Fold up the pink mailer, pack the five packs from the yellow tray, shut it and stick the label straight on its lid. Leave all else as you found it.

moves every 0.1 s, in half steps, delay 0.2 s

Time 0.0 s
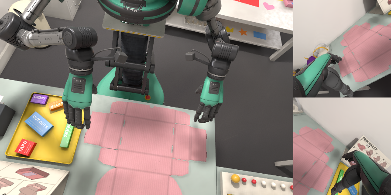C565 R471637301500600500489500401096t515488623i521606624m504606625r487607622l472604602e405625362 L565655315499600500512500599096t515512623i521394624m504394625r487393622l472396602e600655401

hold
B500503505
B499510519
B498520537
B497528553
B496534563
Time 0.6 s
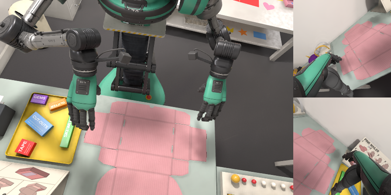C565 R477637300501600500493500400096t515488623i521606624m504606625r487607622l472604602e407625360 L570655317500600500508500600096t515512623i521394624m504394625r487393622l472396602e602655403

B495536567
B495535564
B496529555
B498521541
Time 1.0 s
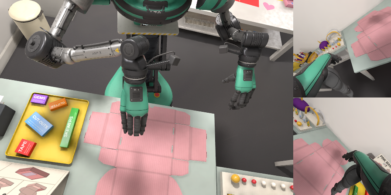C565 R514637298500600500511500401096t515488623i521606624m504606625r487607622l472604602e432625345 L602656331499600500491500600096t515512623i521394624m504394625r487393622l472396602e617655420

B499511522
hold
hold
hold
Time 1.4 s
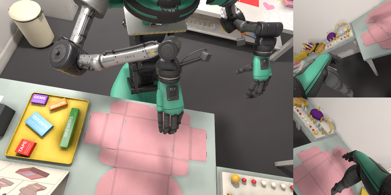C565 R533637300499600500520500402096t515488623i521606624m504606625r487607622l472604602e451625337 L618656342499600499481500598096t515512623i521394624m504394625r487393622l472396602e625655434

L502500501
hold
hold
hold
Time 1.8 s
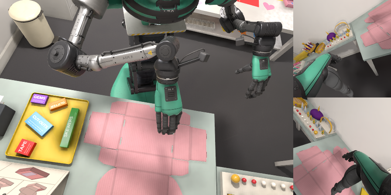C565 R532637300500600500520500402096t515488623i521606624m504606625r487607622l472604602e451625337 L618655342499600500481500598096t515512623i521394624m504394625r487393622l472396602e625655434

hold
E488500
E462498
E431497
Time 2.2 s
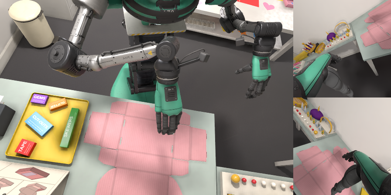C565 R532637300500600500520500402096t515488623i521606624m504606625r487607622l472604602e451625337 L617655342500600500481500598096t515512623i521394624m504394625r487393622l472396602e625655434

E411496
E412497
E436498
hold
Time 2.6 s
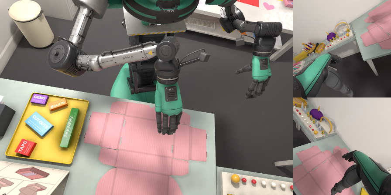C565 R532637300500600500520500402096t515488623i521606624m504606625r487607622l472604602e451625337 L618655342499600500481500598096t515512623i521394624m504394625r487393622l472396602e625655434

hold
hold
hold
hold
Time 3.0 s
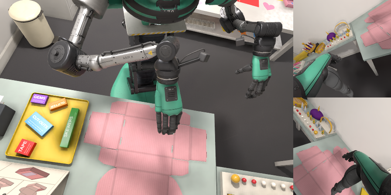C565 R532637300500600500520500402096t515488623i521606624m504606625r487607622l472604602e451625337 L618655342499600500481500598096t515512623i521394624m504394625r487393622l472396602e625655434

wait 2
Lt511493502i500495498m500498500
Lt543468499i502485493m500490498r500495498l499499499
Lt559437483i504470481m500476494r498486495l496494496
Lt545415463i505471479m500462483r496472485l492488490
Lt501414453i504477479m500466480r496470480l491485487
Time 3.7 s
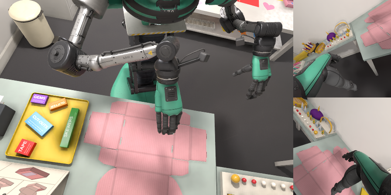C565 R532637300500600500520500402096t515488623i521606624m504606625r487607622l472604602e451625337 L618655342499600500481500598094t544495625i522384620m504387624r487390621l472396602e625655434

Lt483445467i502490489m500483488l492487488
Lm501492492r498490491
Lt489493497m501496496r499496495
Lt493496499l499498497
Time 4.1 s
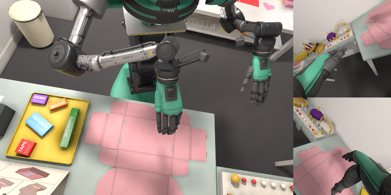C565 R532637300500600500520500402096t515488623i521606624m504606625r487607622l472604602e451625337 L618655342499600500481500598032t564402577i526359601m504351606r483358601l462382591e625655434

Rt511507502i500505498m500502500 Ll499498497
Rt543532499i502515493m500510498r499506498l499501499
Rt559563483i504530481m500524494r498514495l496506496
Rt545585463i505529479m500538483r497528485l492513490 Lt500500499
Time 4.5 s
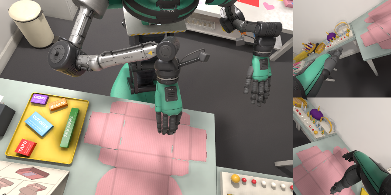C565 R532637300500600500520500402096t522492624i521608623m504607625r487607622l472604602e451625337 L618655342499600500481500598028t556397575i526360601m505347602r482356597l461380588e625655434

Rt501586453i504523479m500534480r496529480l491515487
Rt483555467i502510489m501517488r497520484l492512488
Rt480525486i501505494m501508492r498510491
Rt489507497m500504496r499505495
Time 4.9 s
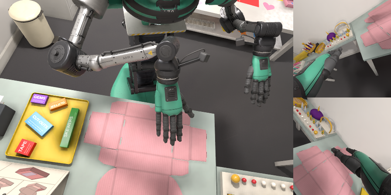C565 R532637300500600500520500402040t574588582i526640602m504648607r484637605l464616594e451625337 L618655342499600500481500598028t555396575i526360601m505347602r482356597l460379588e625655434

R498500500t493504499l499504496
R482510496i500503496 L488504484502504500500
R460526491502498500500l499503496 L471510465504508500500
R428546484504496500500l499502497 L451518437506514500500
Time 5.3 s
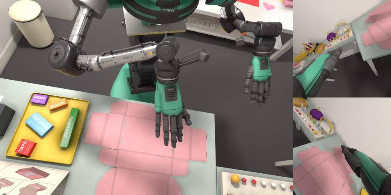C565 R532637300500600500520500402029t557603576i526640601m504653602r482645598l461620589e451625337 L617656342499600500481500598028t555397574i526360601m505347602r482356597l460379588e625655434

R401562476506496502500t500500499l499502497 L432526415508520500500
R385572472506496502500 L420530400508524500500e492504388
R381574473506494502500 L416532394508524500500e471506383
R379574475506494502500 L414532394508524500500e460502383
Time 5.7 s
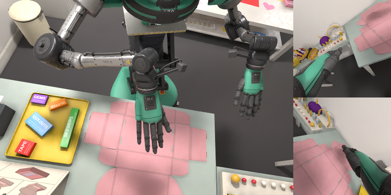C565 R516647296499600503522503403028t555604575i526640601m504653602r482645597l461620589e438627345 L606660328500600506493494600028t555397574i526360601m505347602r482356597l460379588e628654421

R379574475506494502500 L414532394508526500500e452494389
R383576472506496502500 L416534396508526502500
R387578470504496500500 L418538398506524502500
R409586470 L432552407504518500500
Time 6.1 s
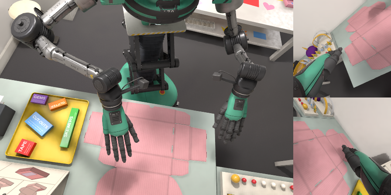C565 R492663291498600508527508404028t555604574i526640601m504653602r482645597l460620588e419622360 L589667307502599513510487599028t555397574i526360601m505347602r482356597l460379588e621654397

R433590469498498500500 L448566423502514500500
R463580475 L469566447
R484564480496500500500 L485556466498504502500
R496538490 L496534484
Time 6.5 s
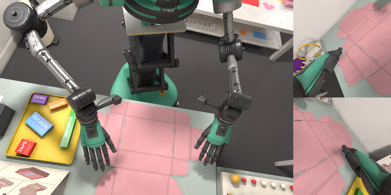C565 R474681285497600509529509405028t555604574i526641601m504653602r482645597l460620588e413619368 L577679290505598518522482596028t555397574i526360601m505347602r482356597l460379588e610651381

R500514496
L498502500
hold
hold
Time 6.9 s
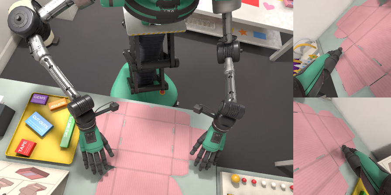C565 R473687283498600508529508405028t555604574i526641601m504653602r482645597l460621588e414622368 L576685287504598517523482596028t555397574i526360601m505347602r482356597l460379588e607651379

hold
hold
R502498500 L502498502
hold
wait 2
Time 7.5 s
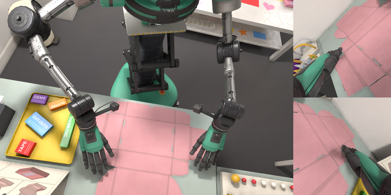C565 R473687283498600507529508404028t555604574i526641601m504653602r482645597l460621588e415623368 L576685287504599517523483596028t555397574i526360601m505347602r482356597l460379588e607651379

R500518500 L500518500
R500534500e506508496 L500534500
R500538502 L500538500
R500528500 L500528498
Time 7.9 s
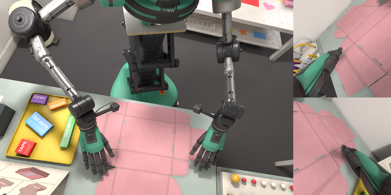C565 R474690283498600508528508404028t555604574i526641601m504653602r482645597l460621588e415623368 L576687287504599517523483596028t555397574i526360601m505347602r482356597l460379587e607651380

R502516502 L500516500
hold
hold
Lm500501501l500498497
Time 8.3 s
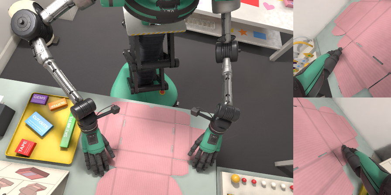C565 R474694283498600507528507404029t555604574i526641601m504654601r482645597l460621588e416625367 L576692287504599516523483596029t555397574i526360601m505346601r482356597l460379587e606652380

Rm501498502 Li500497496l500497496
hold
R498504500 L500504500m499501501
R500510500 L500508500l499499498
R500512500m501498503 L500510500
Ri501503496m501497504
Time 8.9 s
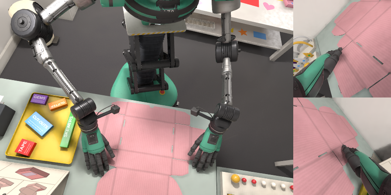C565 R474695283498600507528507404029t555604574i526641600m504655600r482645597l460621588e416625368 L576692287504599516523484596029t555397574i526359601m505346601r482356597l461377586e606652381

Rl500502497 Lm500502503l500497497
Ri501503496 Lm500503504
Ri501503495m501496505
R504504504i501503495m501495505 L502504506
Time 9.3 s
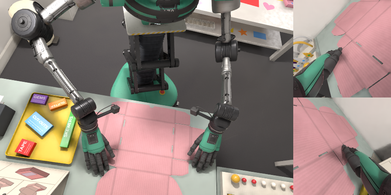C565 R474695283498600505528506404030t555604574i526642599m504655600r482645597l460621588e416625368 L576693287504599515523485596029t555397574i526359600m504345600r482356597l460377586e606653381

R508498514508500502500i501502495 L502500516l500501500
R513494526510498502500i500501498m502495506 L505496530
R515490536510498502500i500500499 L507496542l500501501
R515492544508500504500m502494507 L509496550m501504504
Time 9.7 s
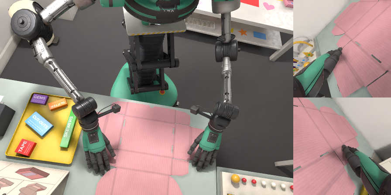C565 R475695284498600507528507404031t555604574i527644597m504655599r482645597l461621588e416625368 L576692289504599515523484596029t555397574i526359600m504345600r482356597l460377585e607653382

R513494554508500502500i500500501 L509500556
R509498560508500502500 L509500556i501497496m501503503
R509498562 L509502556
R509500562506500502500m500496504 L507502556
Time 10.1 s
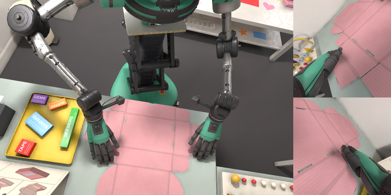C565 R477693294497599511528511405030t555604574i527644596m505653603r482645597l461621588e413622370 L578692299504599515523484596028t555397574i526359600m505347602r482356597l460377585e611656390

R509500562508500502500i500500499 L507502556m500502502
R509498562 L509502556i500498497
R509498562508498502500i499500500 L509502554
R507500556m501497503 L507502548m499502502
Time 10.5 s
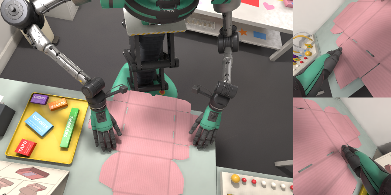C565 R479692306496599513528514405029t555604574i527643597m504653603r482645597l461621588e410618374 L579692310504599515523484596028t555397574i527359600m505347602r482356597l460377585e615658400

R505502546i500500501 L505500538
R505502536 L503502528
R505502528 L502502522i501497496m500502503
R502490516 L502490514
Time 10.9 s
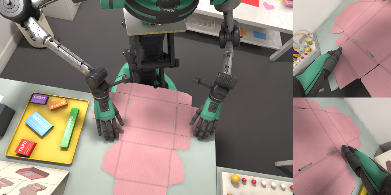C565 R480692316495599515528515405030t555604574i527644597m504653602r482645597l461621588e408613376 L581692319504599516523484596028t555397574i526359601m504347602r482356597l460377585e619659409

R500472502 L500470502m501502503
R490464490502494500500m500497504 L500460502500506500500i500497496
R476472489498486496500m499502498 L498468514496514502500m500499498
R458486489494478494500m499503497 L501482534492524504500m500498497
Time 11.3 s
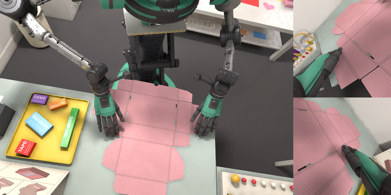C565 R481688318495599516529516406028t555604574i527644597m505650605r482645597l461621587e407611377 L581688321504599516523483596028t555397574i527359600m504349605r482356597l460377585e620658410

R444494491492470492500 L501488552488532506500
R434498491490466490500m500502498 L501490560486538506500
R430500489490464490500 L501492562486540506500
R436500489490468490500 L499494556488536506500
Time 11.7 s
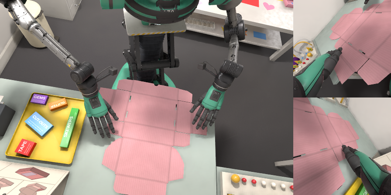C565 R472686316497599511546511412030t555604574i527644597m504653603r482645597l461621587e404598381 L581684329503600509541491591029t555397574i526359600m504347602r482356597l460377585e625656416

R448500489490472492500 L497498548492530506500
R454500489492476494500e500482508 L497500542494526506500
R454502491494478496500e496502514 L493504542494526506500
R452500491492476494500e493516524 L483514546496528504500
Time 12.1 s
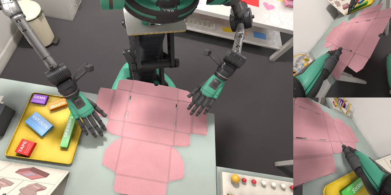C565 R459686314502600503564501423030t555604574i527644597m504654602r482645597l461622587e404586383 L580683339500600500562500579029t555397574i526359600m504347602r482356597l460377585e633649430

R450500493492474492500l499503497e493524524 L475522553496528504500
R448500491492470490500 L465530559496532504500
R442500489490468492500 L457538567496536504500
R444502489490470492500l500500499 L455540563498536504500
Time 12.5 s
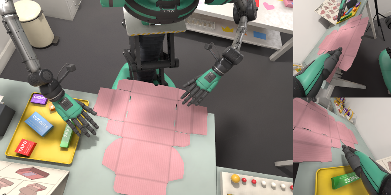C565 R449686311506600498576494435030t555604574i527644597m504654602r482645597l460623585e403588387 L577686349496600497576505565029t555397574i526359600m504347602r482356597l460377585e636644437

R456502491492476494500l500499501 L465532551498528504500
R474500495496484496500 L479520532500516504500
R490500498 L490508514500508502500
hold
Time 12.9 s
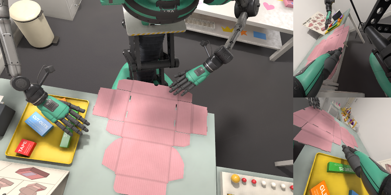C565 R439686309512599493586486451030t555604574i527644597m504654602r482645597l460623584e402592388 L569693361493600495588508546029t555397574i526359600m504347602r482356597l460377585e638641442

hold
hold
R502504494500498500500 L490508500
R506510486500494500500 L482514500500502500500
R508516478500492500500 L480518500
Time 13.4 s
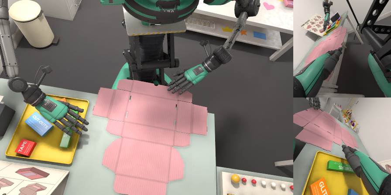C565 R439686309512599494587486453030t555604574i527644597m504654602r482645597l460623585e403592387 L568694362492600496589509544029t555397574i526359600m504347602r482356597l460377585e638640443

R509520472500490500500 L484518500500502500500
R511520470500490500500 L490518500
R511520472500490500500 L496518500
R511520472500490500500 L500518500i500500499
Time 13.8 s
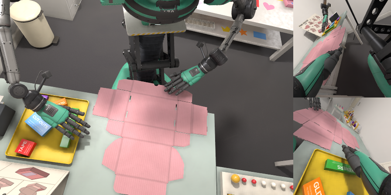C565 R440689305513599494589486457030t555604574i527644597m504654602r482645597l460623585e403597383 L564697362492600496590509543029t555397574i526359600m504347602r482356597l460377585e635644442

R509522470498490500500 L500520498m500501501
R509522470498490500500 L500520498i500500499
R509520474500490500500 L500518498i501496495m500501502
R510516478500492500500 L500518498m500501502r500499500
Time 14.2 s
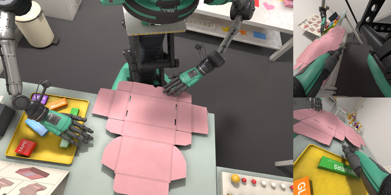C565 R442694299513599495592486464030t555604574i527644597m504654602r482645597l460623585e406605377 L564701362492600496590509543028t555397574i526361602m504346601r482356597l460377585e634645442

R510512482500494500500 L500516498r500499500
R528510487498496496500 L500510500r500500501
R550512489496498492500 Li500497496m501500500r500501502
R572516488496500486500 Lm500500499r500501501
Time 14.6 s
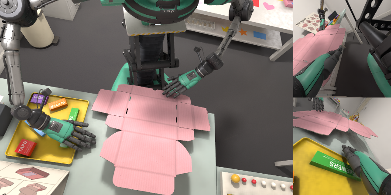C565 R444697294514599496594485470030t555604574i527644597m504654602r482645597l460623585e409610371 L564704361492600496590509543028t555397574i527360601m504346602r482354596l460377585e633646442

R584516486496502484500 Lm500501500r500501500
R584516486494500484500 Lm499500500r500501501
R578516486494500484500 Lm500499500r500501501
R566514489494500484500 Lr500499499
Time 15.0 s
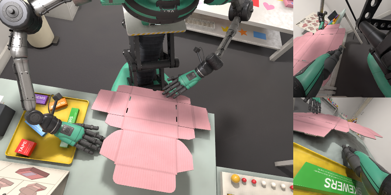C565 R458700292522597493593477471030t555604574i527644597m504654602r482645597l460623585e412615368 L564705361492600496590509543028t555397574i526360601m504347602r482355598l460377585e633646442

R554512491496500484500e520538496
R530506495 Lr500499498
R512504500 Lr499499498
Lr499498497
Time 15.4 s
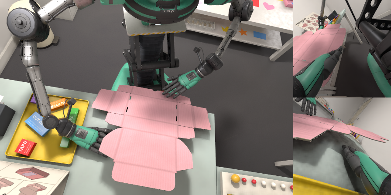C565 R472703289533594490590466472030t555604574i527644597m504654602r482645597l460623585e416622366 L564705361492600496590509543029t555397574i526359601m504346602r483355598l460377585e633646442

Lr499501499
hold
Lm500503503
L500492500r499498497
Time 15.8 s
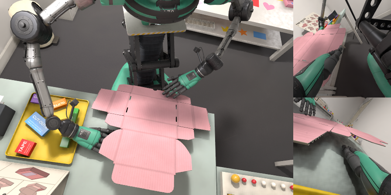C565 R474704289534593490589464472030t555604574i527644597m504654602r482645597l460623585e416624366 L564705361492600496590509543029t555397574i526359601m504346602r483354596l460377585e633646442

L500480502m500502502r499501501
L502470502m500499498r500500502
L502464502m499499497r500500502e504494502
L496462500502496498500m498498497r500500501
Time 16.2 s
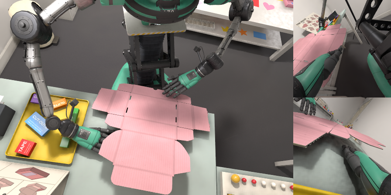C565 R474704289534593490589464472030t555604574i527644597m504654602r482645597l460623585e416624366 L564703362492600496590509543028t555397574i526359601m505348604r482354595l460377585e634645442

L488456494502492498500m499499499
L476458485502484498500
L461466471502472498500
L449472461504464496500
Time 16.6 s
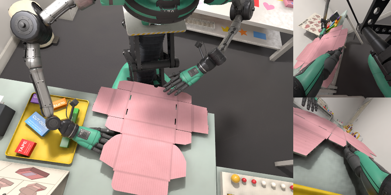C565 R474704289534593490589464472030t555604574i527644597m504654602r482645597l460623585e416624366 L563695361493600496589508545029t555397574i526359601m504346601r482355597l460377585e634645442

Rm500500499 L445472455504460496500
L443472453504458496500
L441472453504458496500
Rm500500501 L443478453502460494500e401550454
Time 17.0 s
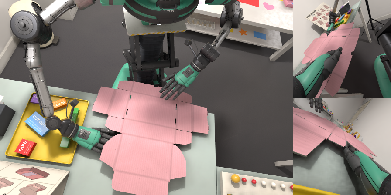C565 R474704289534593490589464472030t555604574i527644597m504653602r482645597l460623585e416624366 L554689354496600498576505564029t555397574i526359601m504346601r482355597l460377585e622656437

Rm500499501 L445492453502462496500
Rm500500501 L447514455502466498500
L453536455500472498500
L465548465498482498500
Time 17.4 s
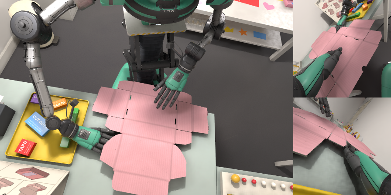C565 R474704289534593490589464472030t555604574i527644597m504653602r482645597l460623585e416624366 L542685345499600500555500584029t555397574i526359600m504346601r482355597l460377585e603666428

L480546478498490500500e486502494
Rm500500499 L490538490e506498498
Rt502500500 L498534498500498500500m501501501e512498502
R514494498500500502500i500497503m500500499 L502530502
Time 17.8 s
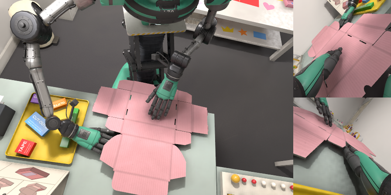C565 R474704289534593490589464472030t555604574i527644597m504653602r482645597l460623585e416624366 L534693337500600500542500591029t555397574i526359600m504346601r482355597l460377585e593669424

R540488495502500510500t501500499i500497503m500503497 Li501498497m501502503
R560482493504500514500i500502497m500502497 Li501499497m502502503
R568480493504500516500i501505494m500503496 Li502499498r501501501
R554482493504500512500t501501499 Li503503503m504505506
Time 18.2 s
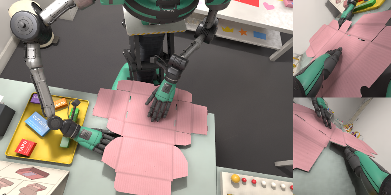C565 R476703288531595490590467472027t555604575i526640601m504651605r482645597l460623585e417623365 L534697336499600497540503592032t555397574i525357597m502343597r482355597l460377585e595668424

Rt504500498i501503496m500502497 Li504501499m505505507r502501502
R514492502t504501497i501502497m500500499 Li504504502m506506508
Rm500499501 Lm507507508r502502503
Rt505500496m500502497 Li504502500m507507509r503503503
